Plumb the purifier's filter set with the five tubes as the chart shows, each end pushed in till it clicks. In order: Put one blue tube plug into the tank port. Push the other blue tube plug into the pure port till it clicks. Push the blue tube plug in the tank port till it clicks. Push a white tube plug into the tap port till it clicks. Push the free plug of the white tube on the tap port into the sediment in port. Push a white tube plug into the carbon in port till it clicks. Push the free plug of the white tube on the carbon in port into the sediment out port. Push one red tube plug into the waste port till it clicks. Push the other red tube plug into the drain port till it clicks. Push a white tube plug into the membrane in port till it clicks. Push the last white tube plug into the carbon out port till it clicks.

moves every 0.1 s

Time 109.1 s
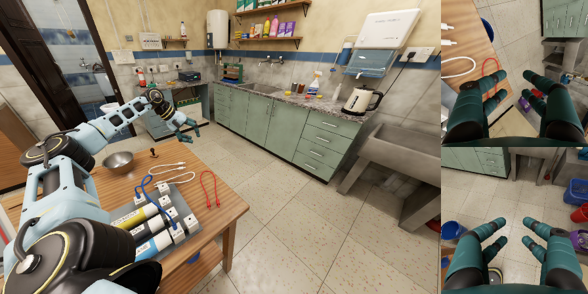C535 R649559271540575554581500441026t518479631i519521631m481521631r481480631e615570183 L468579395557580518575441528025t519521631i519480631m481480631r481520631e405550313 E537534

B535496502
B526497501
B516498500
B507499500
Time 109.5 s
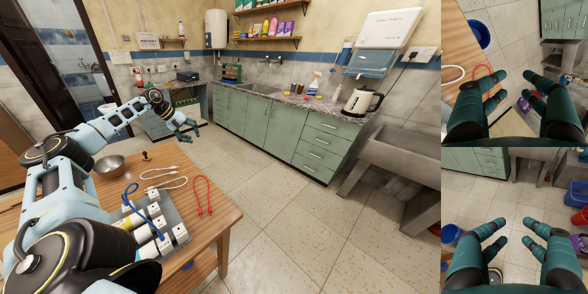C535 R648559271540575554581500441026t518479631i519521631m481521631r481480631e616569184 L467579394557580518575440528025t519521631i519480631m481480631r481520631e406550314 E537534

hold
hold
hold
hold
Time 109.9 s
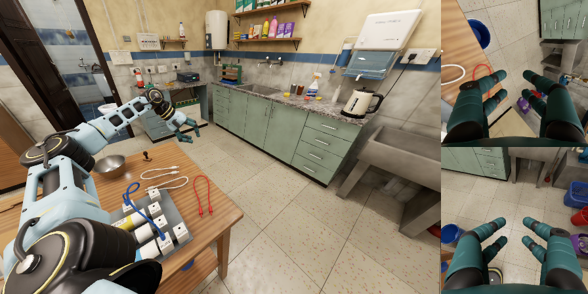C535 R649559271540574554581500441026t518479631i519521631m481521631r481480631e617570186 L468579395557580518575440528025t519521631i519480631m481480631r481520631e407550316 E537534

hold
hold
hold
L499500498499499500500
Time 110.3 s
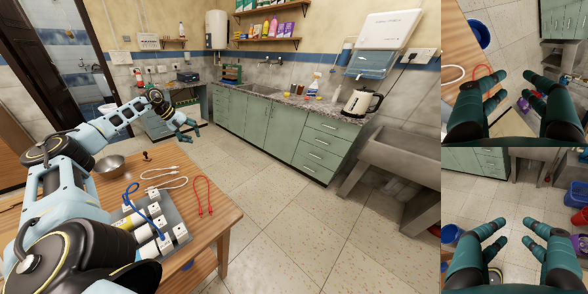C535 R649559271540574554581500441026t518479631i519521631m481521631r481480631e617570186 L468579395557580518575440528025t519521631i519480631m481480631r481520631e407550315 E537534

L495509499493495497500
L486529498480484492500
L469553497462468485500
L449572497448451480500
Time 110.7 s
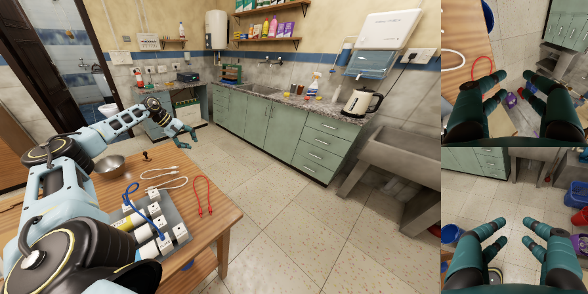C535 R649559271540574554581500441026t518479631i519521631m481521631r481480631e617570186 L462590394562577510559445559025t519521631i519480631m481480631r481521631e407551315 E537534

L430578497441439478500
L419571498444435480500
L421555499454441484500
L438535499469457490500
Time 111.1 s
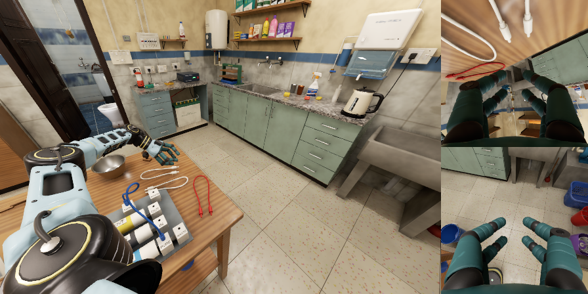C535 R649559271540574554581500441026t518479631i519521631m481521631r481480631e617570186 L438612394573567513491490599025t519521631i519480631m481480631r481521631e405555313 E537534

L464517499483475495500
hold
L496501499
hold
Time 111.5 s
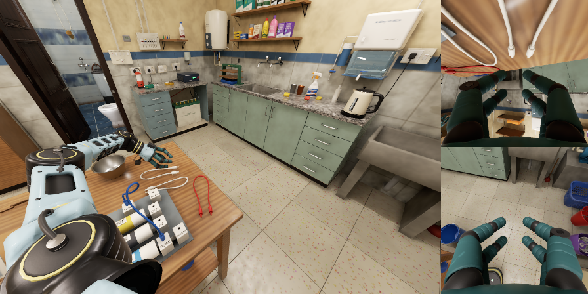C535 R649559271540574554581500441026t518479631i519521631m481521631r481480631e617570186 L431615394572567517476501597025t519521631i519480631m481480631r481521631e404555312 E537534

hold
L505509498501499500500
L511519498501498500500
L515527498501498500500
L515530499
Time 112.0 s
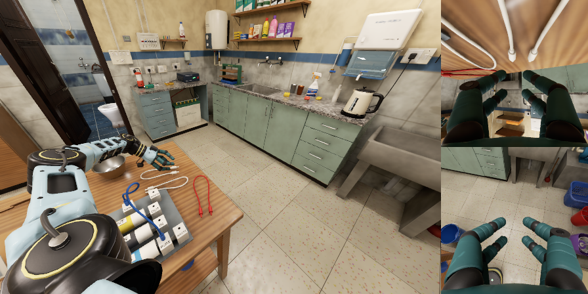C535 R649559271540574554581500441026t518479631i519521631m481521631r481480631e617570186 L434620394572567519475500597025t519521631i519479631m481480631r481521631e405556313 E537534

L512527499
L507522500
L504517500500499501500
L502512499
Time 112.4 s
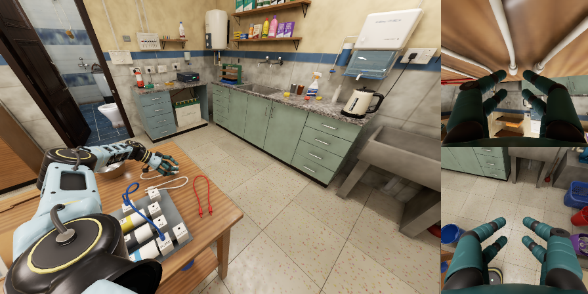C535 R649559271540574554581500441026t518479631i519521631m481521631r481480631e617570186 L437629394572567519474500597025t519521631i519479631m481480631r481521631e407558315 E537534

L501508499
hold
hold
hold
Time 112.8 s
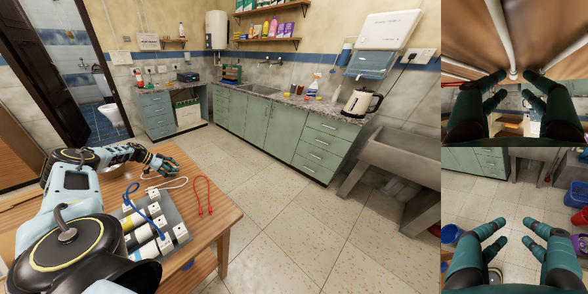C535 R649559271540574554581500441026t518479631i519521631m481521631r481480631e617570186 L438630394571567520474500596025t518521631i519480631m481480631r481521631e408558316 E537534

hold
Lt500495500i500504500m500505500r500494500
hold
Lt500494500m500505500r500494500
Lt500494500i500505500m500505500r500494500
